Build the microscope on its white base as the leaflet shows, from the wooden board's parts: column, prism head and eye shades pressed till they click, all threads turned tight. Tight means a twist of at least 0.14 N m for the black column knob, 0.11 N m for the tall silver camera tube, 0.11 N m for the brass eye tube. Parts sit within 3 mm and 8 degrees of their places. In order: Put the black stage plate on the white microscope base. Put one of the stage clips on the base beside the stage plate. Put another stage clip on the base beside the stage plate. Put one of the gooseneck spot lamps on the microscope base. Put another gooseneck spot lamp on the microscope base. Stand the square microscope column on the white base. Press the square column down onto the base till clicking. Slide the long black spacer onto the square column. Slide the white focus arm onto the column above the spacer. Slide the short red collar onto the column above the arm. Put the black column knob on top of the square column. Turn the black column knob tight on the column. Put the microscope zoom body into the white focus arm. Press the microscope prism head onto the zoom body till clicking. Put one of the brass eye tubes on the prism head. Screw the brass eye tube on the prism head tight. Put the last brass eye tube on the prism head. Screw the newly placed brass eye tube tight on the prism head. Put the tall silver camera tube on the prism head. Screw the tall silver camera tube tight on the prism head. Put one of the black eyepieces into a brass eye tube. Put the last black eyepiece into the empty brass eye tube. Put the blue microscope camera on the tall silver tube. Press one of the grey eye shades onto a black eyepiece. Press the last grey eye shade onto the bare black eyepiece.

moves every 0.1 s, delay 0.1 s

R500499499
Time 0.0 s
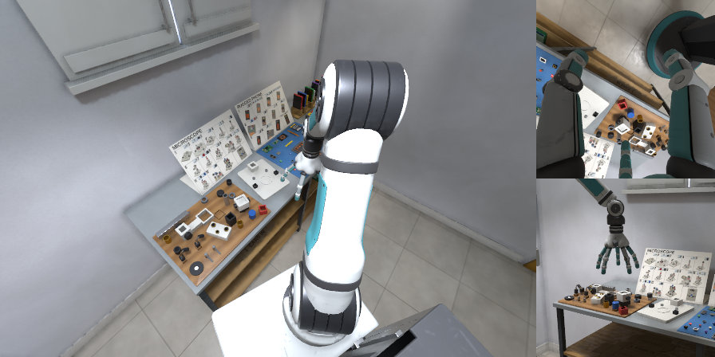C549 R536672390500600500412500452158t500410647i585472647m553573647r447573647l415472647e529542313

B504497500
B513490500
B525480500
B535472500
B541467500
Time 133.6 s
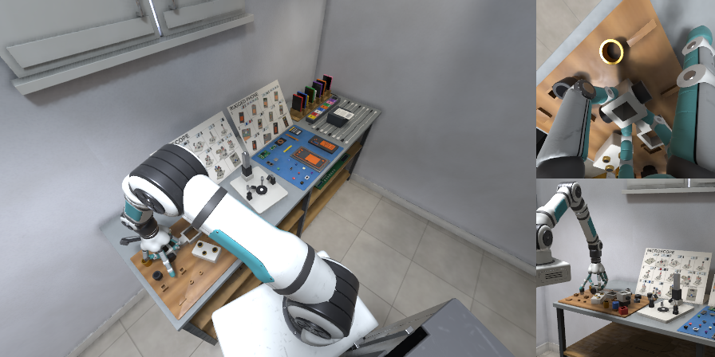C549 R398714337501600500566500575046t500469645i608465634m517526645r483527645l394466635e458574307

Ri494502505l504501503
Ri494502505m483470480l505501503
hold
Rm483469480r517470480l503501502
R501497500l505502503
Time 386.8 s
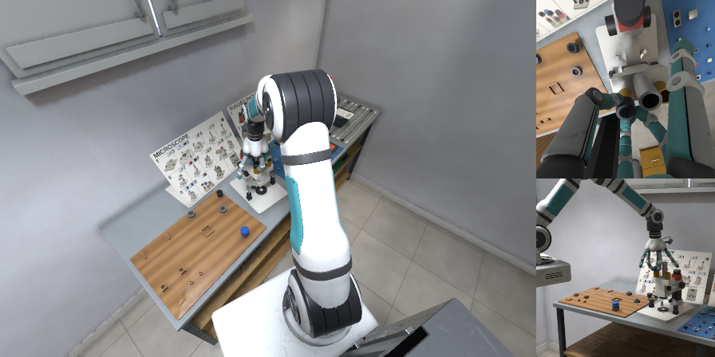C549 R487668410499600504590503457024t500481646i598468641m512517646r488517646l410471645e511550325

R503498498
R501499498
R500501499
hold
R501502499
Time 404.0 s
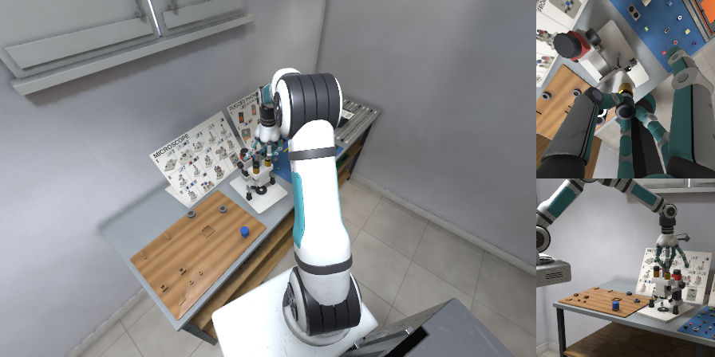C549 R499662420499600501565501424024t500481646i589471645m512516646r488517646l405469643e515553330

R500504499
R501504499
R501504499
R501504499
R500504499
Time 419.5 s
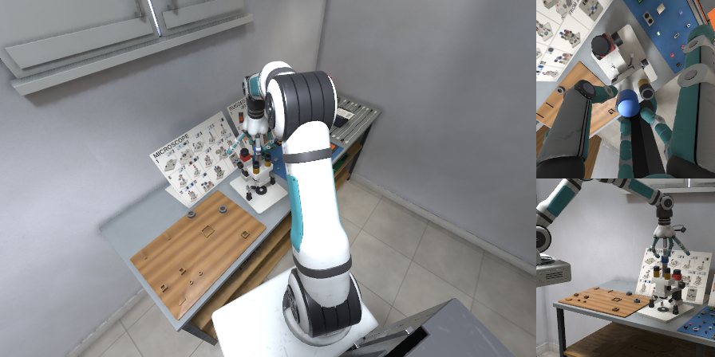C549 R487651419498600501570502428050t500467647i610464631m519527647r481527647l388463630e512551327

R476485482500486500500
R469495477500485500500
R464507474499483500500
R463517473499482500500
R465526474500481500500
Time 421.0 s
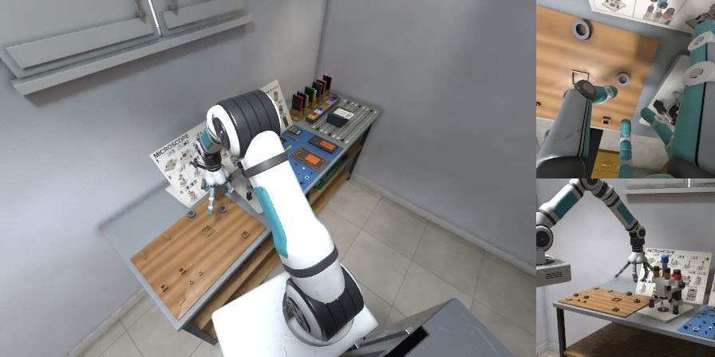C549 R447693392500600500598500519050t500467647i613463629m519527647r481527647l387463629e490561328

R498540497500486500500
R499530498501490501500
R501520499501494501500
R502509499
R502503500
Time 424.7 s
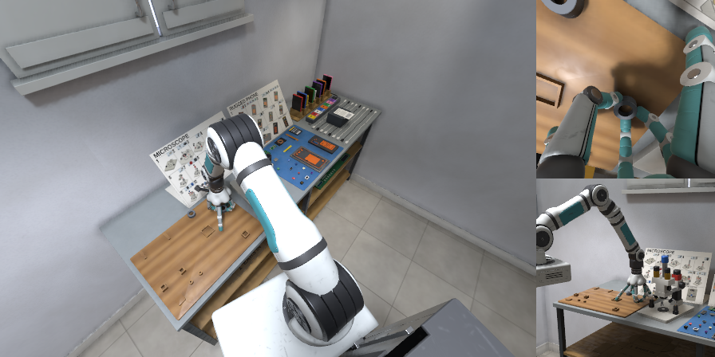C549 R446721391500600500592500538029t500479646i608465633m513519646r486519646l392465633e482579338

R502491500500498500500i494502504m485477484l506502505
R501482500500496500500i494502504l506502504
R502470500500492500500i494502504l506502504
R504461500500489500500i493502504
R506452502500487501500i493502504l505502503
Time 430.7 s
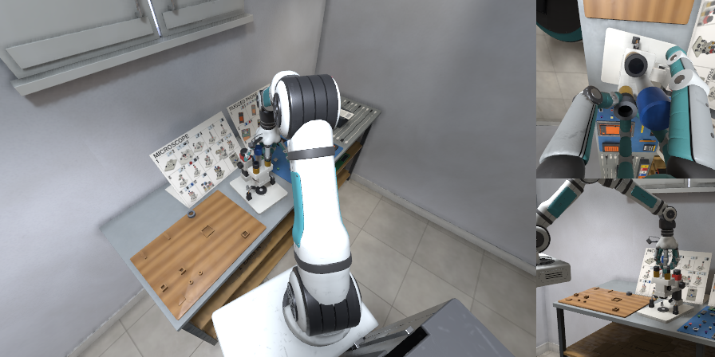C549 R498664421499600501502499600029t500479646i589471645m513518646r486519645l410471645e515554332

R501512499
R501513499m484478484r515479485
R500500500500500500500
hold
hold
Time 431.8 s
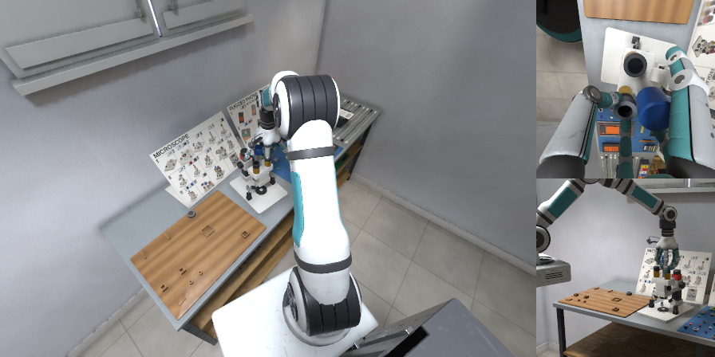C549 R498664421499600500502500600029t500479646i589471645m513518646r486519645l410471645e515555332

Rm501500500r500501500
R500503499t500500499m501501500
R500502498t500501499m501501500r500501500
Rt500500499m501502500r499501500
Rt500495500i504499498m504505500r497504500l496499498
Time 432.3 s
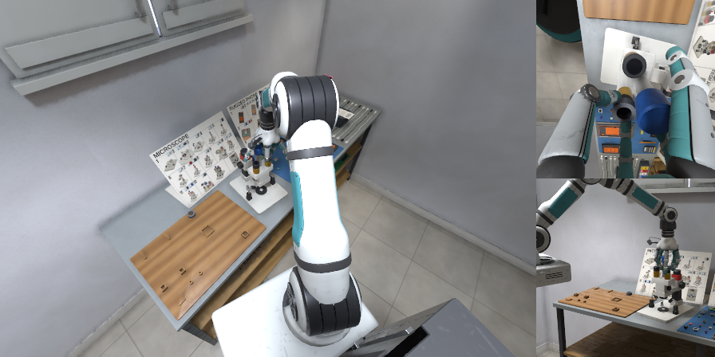C549 R498665421499600500502500600034t500476646i589471645m514519646r485521646l410471645e515555332

Rt500491500i513496492m505506500r495507500l488496493
Rt500493501i513496492r495506500l487496492
Ri513496492r498503501l487496492
R501497499i512496491r500500501l490497493
R501490499i509497492l492497494
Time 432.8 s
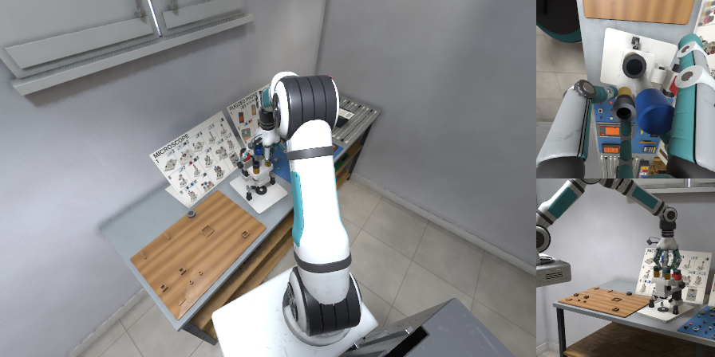C549 R498665421499600500502500600049t500468646i605466636m519525646r481527647l396466636e515555332

R501480499m500501500l493498494
R499468499500499500500
R497461497500498500500
R489462494500498500500
R480470491500498499500
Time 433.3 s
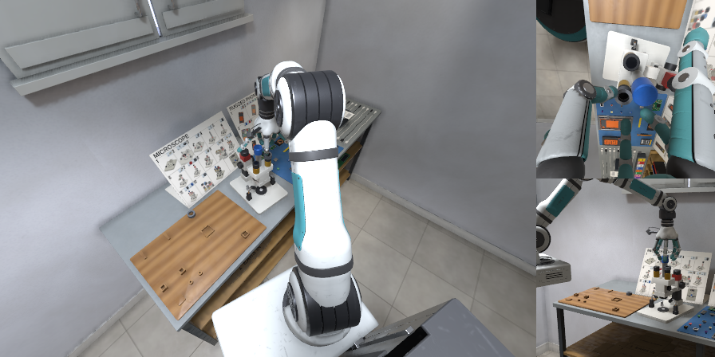C549 R497651420499600500501500600049t500467647i608465634m519526646r481526647l388464630e515551327

R469481486500497499500i504499497
R460491482500497500500
R455502480500497500500
R452509479500496500500i503499497
R452515479499496501500
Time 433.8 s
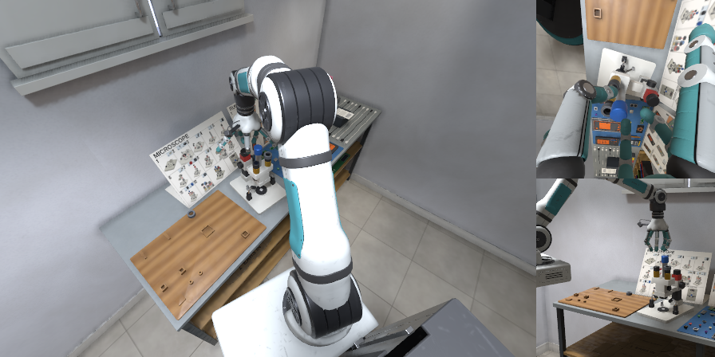C549 R477646412500600501495499600049t500467647i611464631m519526646r481526647l387464629e510548321

R454519480500496501500
R456523480500496500500
R457525480500496500500
R458527481500496501500
R459528482500496501500
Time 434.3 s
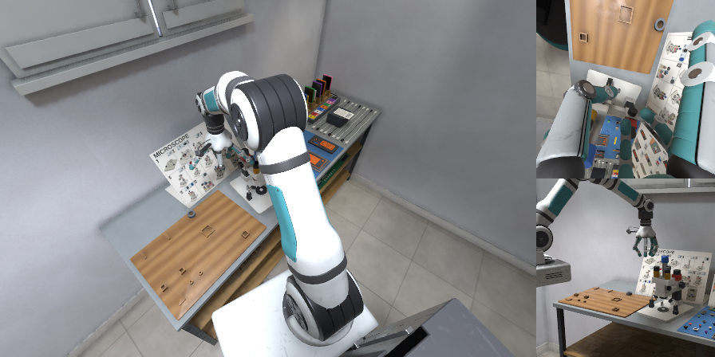C549 R452657402500600500488500599049t500467647i613464629m519526646r481526647l387464629e499551321

R460530482500497501500
R461532482500497500500
R462534483500496500500
R463535484500496501500
R466537485500496501500
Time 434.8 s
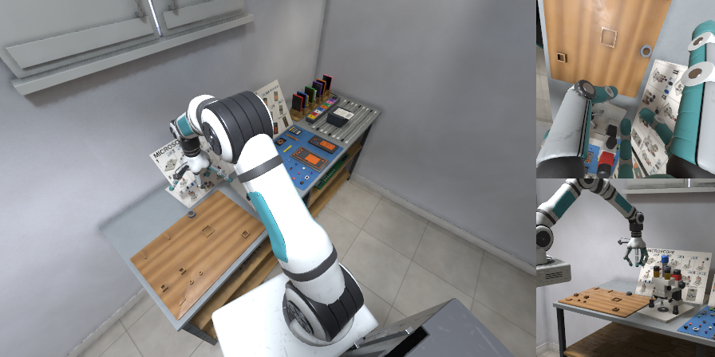C549 R430675392501600500481500598049t500467647i613464629m519526646r481526647l387464629e486559324

R468539485500496501500
R470542487500496501500
R474544488500496501500
R481543491500497500500
R487540494501497500500
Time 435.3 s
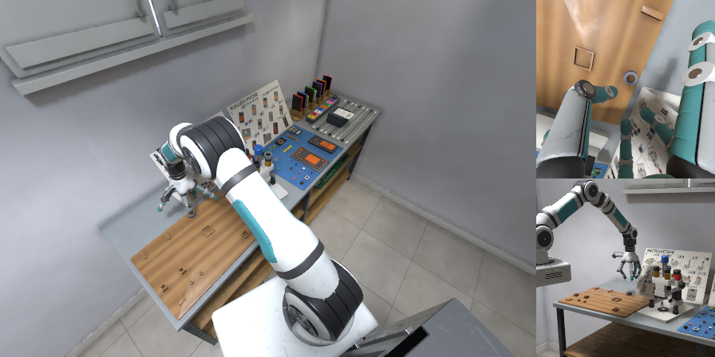C549 R414698385501600500474501597049t500467647i613464629m519526646r481526647l387464629e473573327

R494531496
R498521498500499501500
R501509499
R502502500
hold
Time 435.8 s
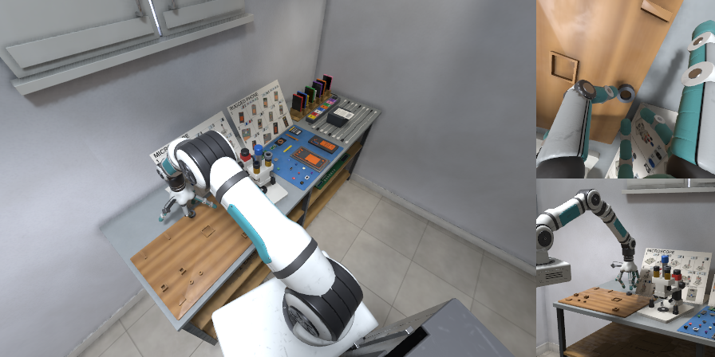C549 R411711384501600500472500596049t500467647i613464629m519526646r481526647l387464629e468584329

R501499500
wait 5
R502498500
hold
hold
hold
R501506499
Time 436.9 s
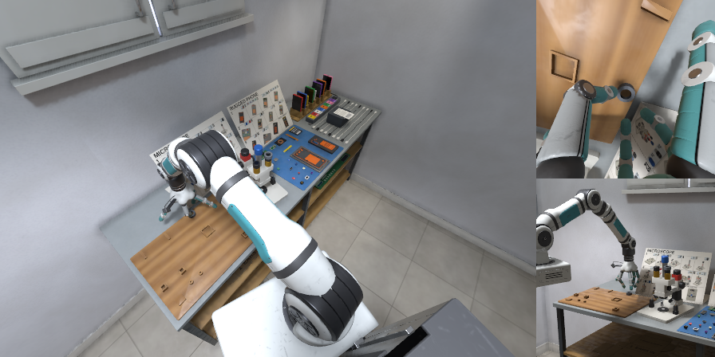C549 R411711384500600500472500596049t500467647i613464629m519526646r481526647l387464629e468583329

R501513499
R501518499
R501519499500500501500
R501516499
R502511500
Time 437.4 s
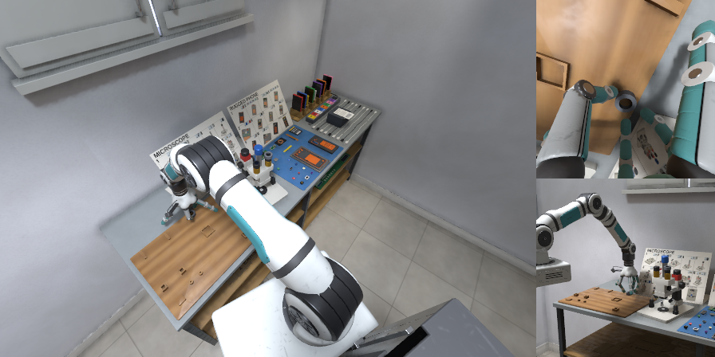C549 R411719384500600500472500596049t500467647i613464629m519526646r481526647l387464629e467588331

hold
R501501499
R501499499
hold
hold
R501499499t500503500m499498500r502496499
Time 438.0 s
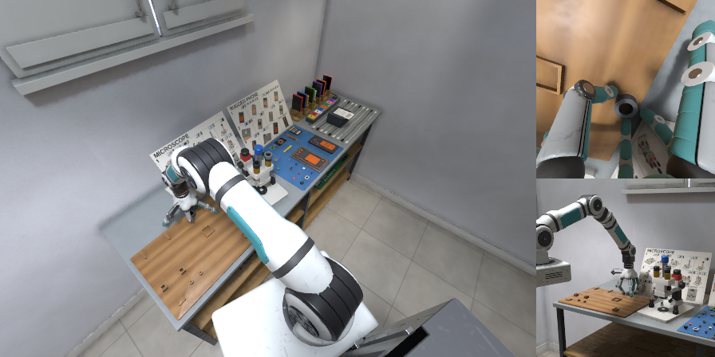C549 R411721384500600500472500596049t500467647i613464629m519526646r481526647l387464629e466590331

R500500498t500507500m497495500r504493499
Rt500510500m495492500r506491500
Rt500505500m494492500r503496500
Rt500505500m497496500r503496500
Rt500501500m499500500r501499500
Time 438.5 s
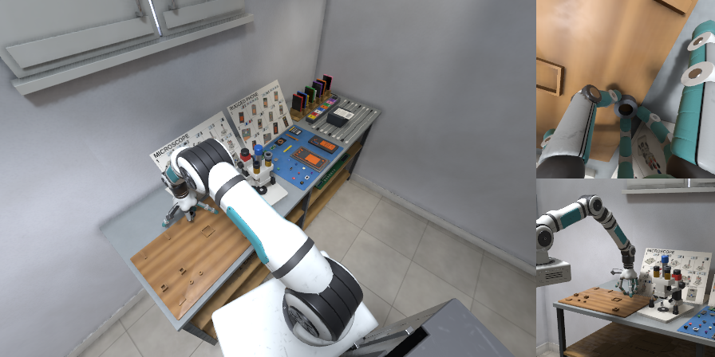C549 R411722384500600500472500596033t500475647i613464629m514520647r486519647l387464629e466590331

Rt500513494i497501502m495493495r507491495l502500502
Rt500523486i494502505m488484489r513483488l506502505
Rt500529481i494502505m485479485r516478484
Rt500528481i494502505m485479485r516478484l506502505
R501497500t500528481i494502505m485478484r515477483l506502505
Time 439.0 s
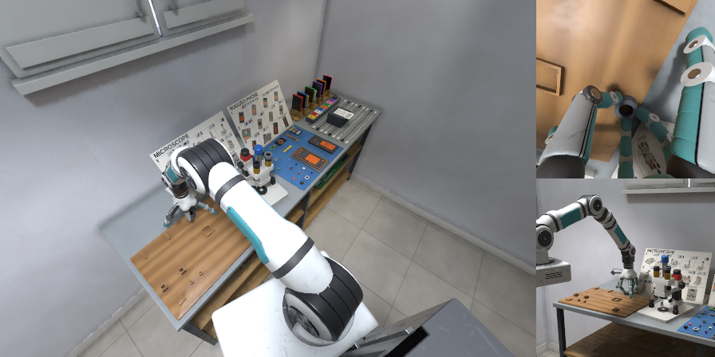C549 R411722384500600500472500596029t500479646i607465634m513519646r487519646l393465634e466590331

R501491500500498500500i494502504l506502505
R502484500500496500500i494502504r515476483l506502504
R506473501500494500500i493502504l506502504
R510464503500492500500i493502504l506502504
R516457505500489500500i493502504l507502504
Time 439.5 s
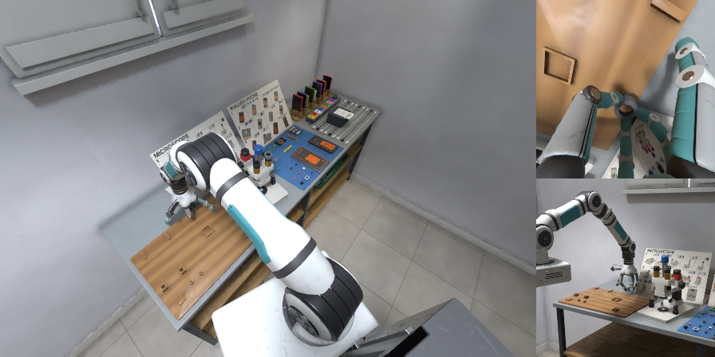C549 R412713384500600500465500594029t500479645i598468640m513519646r487519646l401468640e468586330

R521455507500487500500
R525454508500487500500i495501503
R527455509500487500500i496501502l503501501
R529457509500486500500
R530458510500486499500t500527482i498501501l503501501
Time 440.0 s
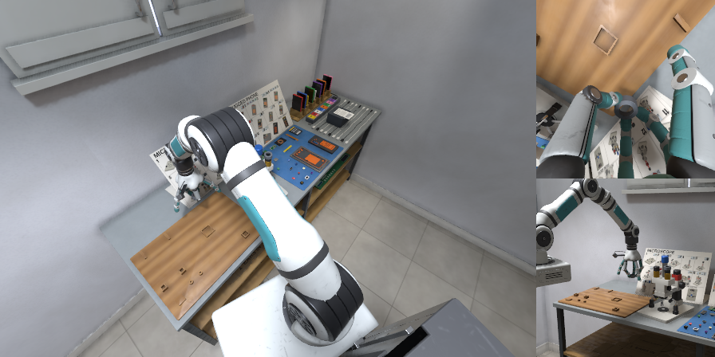C549 R425688389499600500441499581029t500479645i590471645m513519646r487519646l409470644e481565326

R532459510500487499500
R534460511500487500500
R535461512499487500500
R535462512499487499500
R536464512500486499500
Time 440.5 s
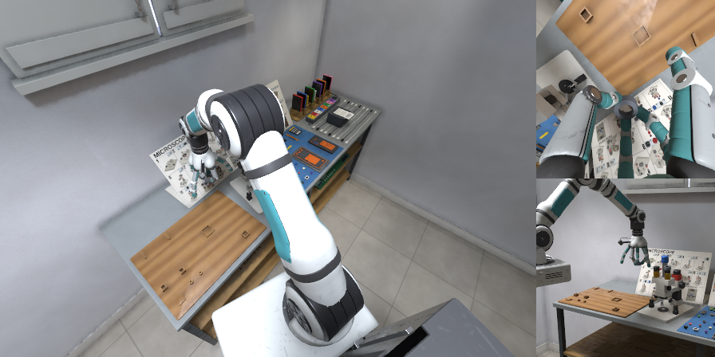C549 R441668394499600500425500566029t500479645i589471645m513519646r487518646l410471645e491555322

R538465512500486500500
R540467513500487500500
R541469514500487499500
R542472514500487499500
R543475514500487500500
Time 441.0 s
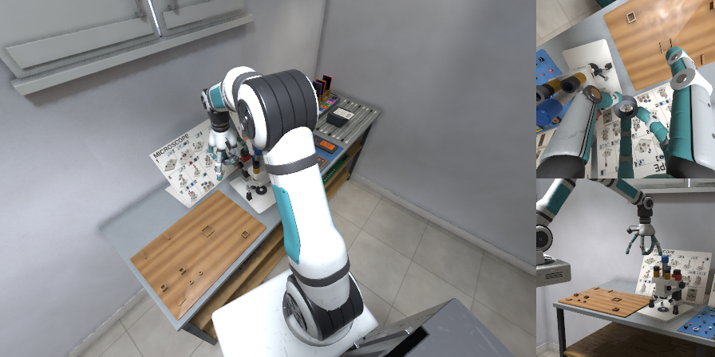C549 R461651401500600500411500545029t500479645i589471645m513519646r487518646l410471645e502548318

R544482514500487500500
R542490514500488499500
R536502512500489499500
R527513509500491500500
R518524506500492500500
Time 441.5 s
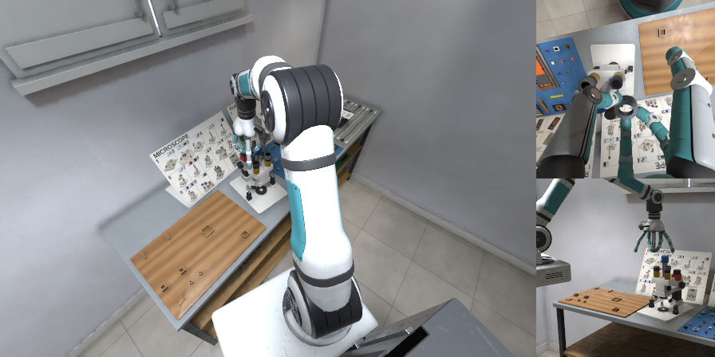C549 R482646409500600500403500523029t500479645i589471645m513519646r487518646l410471645e511546318

R511529503501492500500
R506526501501494500500
R503519499500496500500
R501509499
Rr514475483
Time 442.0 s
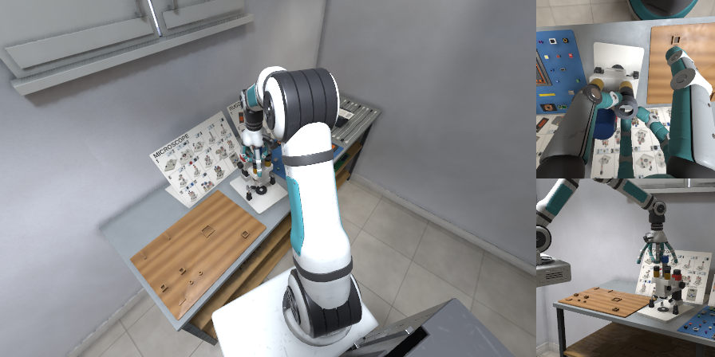C549 R486659410500600499401500512029t500479645i589471645m513519646r487518646l410471645e511549323

hold
R500499499
hold
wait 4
R501500499501500500500
R501503499501500499500
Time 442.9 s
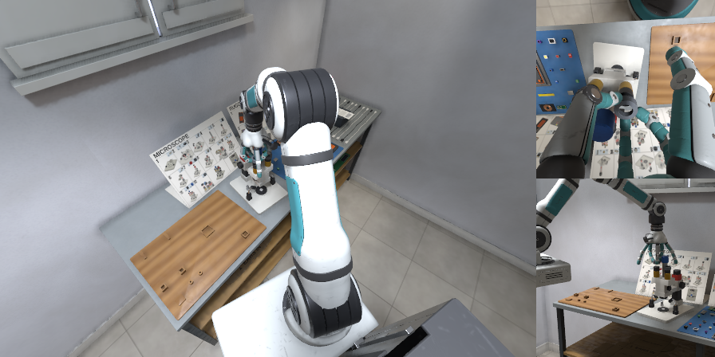C549 R486659410500600500401500513029t500478645i589471645m513519645r486518646l410471645e511549323

R501504499501500499500
R501505500r516476482
R502505500501500500500
R502505499
R501504499501500500500
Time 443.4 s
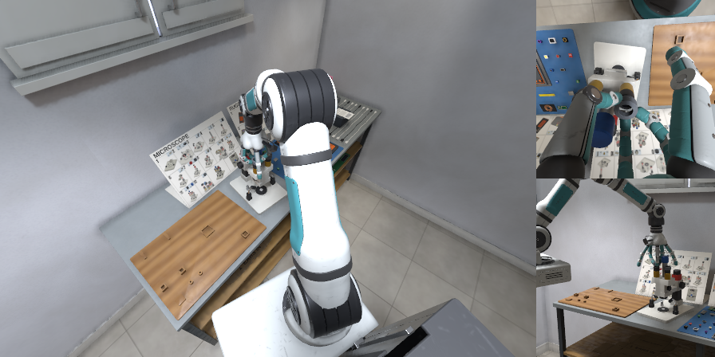C549 R486662410501600501401501513029t500478645i589471645m513519645r487518646l410471645e511549324

R501504499
R501503499
hold
hold
R501500500
R501502500
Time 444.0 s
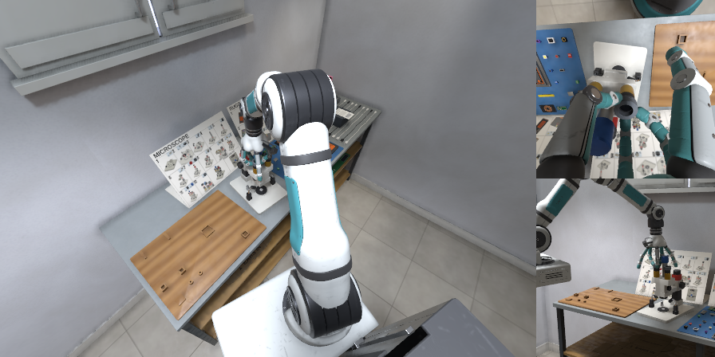C549 R487664410501600502401501513029t500478645i589471645m513519645r487518646l410471645e511550324

R501504499
R501505499
R501507499
R501508500
R501510499
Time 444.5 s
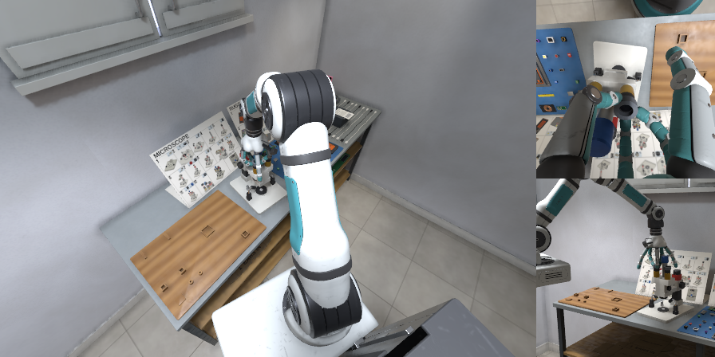C549 R486665411501600502401501513028t500478646i589471645m513518645r487518645l410471645e510550325

R501511499m486479486r514477484
R501513499t500529481m485479486r515479485
R501515499
R501500500500500500500
hold
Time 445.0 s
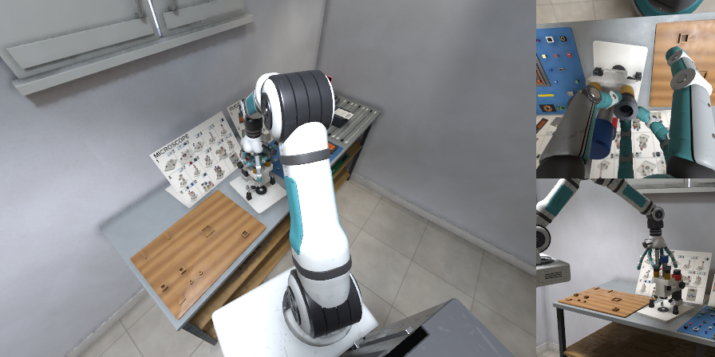C549 R486665411501600503401500513028t500478645i589471645m513518645r488518645l410471645e510550325

hold
hold
hold
R501500500
R501500500499500500500t500521488m488484490r511484490
R500500501t500506497m496495498r503495498
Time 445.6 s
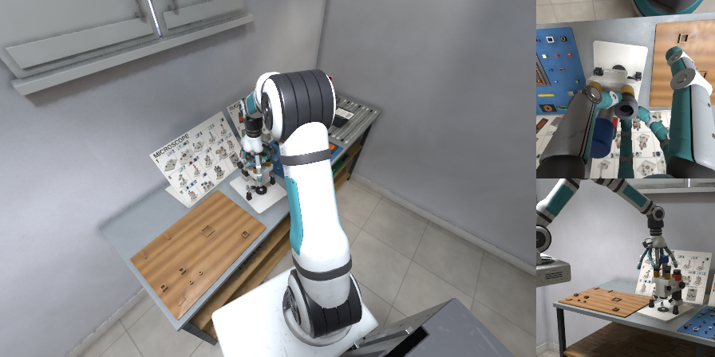C549 R486665411501600502401501513029t500478645i589471645m514518645r488518645l410471645e510550325

Rt500499500m500501500r499500500
R500501501r499501500
Rm500501500
R501501500t500500499r499501500
R501500498t500498500m502502500r498503500
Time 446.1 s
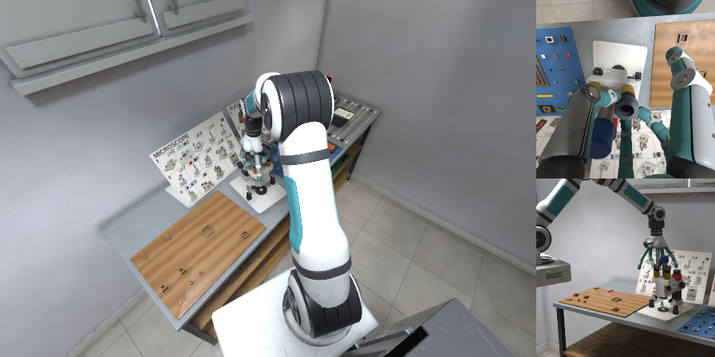C549 R486665411501600502401501513033t500475646i589471645m515520646r487519646l410471645e510551325

Rt500493500i509497495m504506500r495506501l491497495
R501499499t500492500i513496492m505507500r495506501l484495491
Rt500495500i513496492m503504500l484495490
Ri512496492r498502500l486496490
R501497499t500498501i509497494m501502501r497503500l491497493
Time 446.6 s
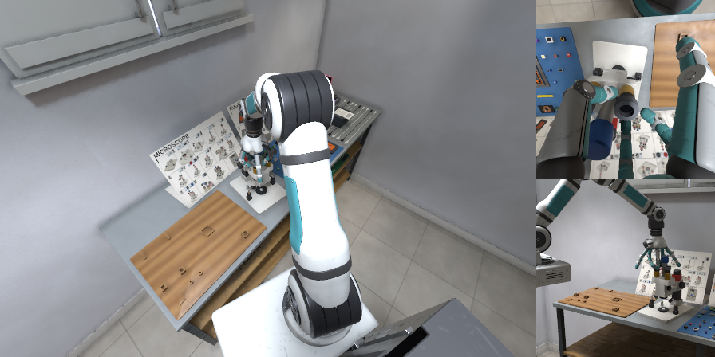C549 R486665410501600502401501513048t500467646i601467638m519526646r482525647l396466636e510550325

R501490499t500495501i508497494m503505501r495505500l494498495
R501481499t500491500i506498495m505507500r494508500l497499497
R501471496t500489500m506509500r493509500
R501464491t500489500m506509500r494509500
R501459482499500500500t500493500
